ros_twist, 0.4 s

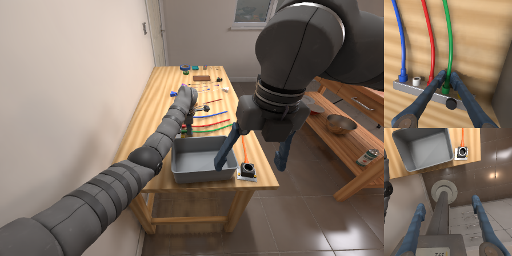R 327 -95 323, 0 0 -100, 12 -99 0, 124. L 734 96 32, 20 -1 -98, -97 -13 -20, 12. Camera 104 9 614, 74 9 -66, 12 -99 0

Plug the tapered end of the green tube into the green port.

right_twist: {linear: {x: 0.000, y: 0.000, z: 0.000}, angular: {x: 0.00, y: 0.00, z: 0.00}}
right_gripper: {position: 0.124}
left_twist: {linear: {x: -0.002, y: 0.011, z: -0.002}, angular: {x: 0.04, y: -0.17, z: 0.01}}
left_gripper: {position: 0.000}
